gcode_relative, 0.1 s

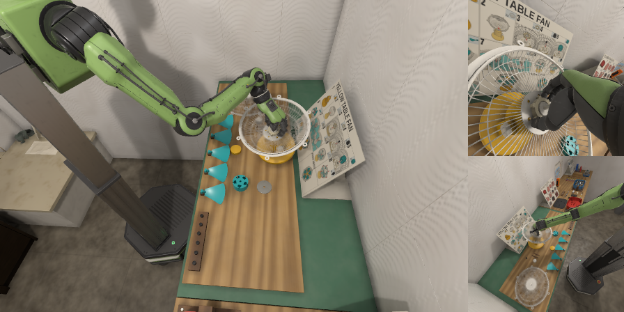R 448 -530 180, 0 0 -100, -12 -99 0, 47, tips 21 11 124, 26 70 125, 6 76 126, -11 43 56. Base. Camera -151 -857 887, 44 42 -79, 62 -78 -7

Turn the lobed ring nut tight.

G91 G1 X-0.7 Y-0.2 Z1.5 A0.0 B0.0 C0.0 S0.0
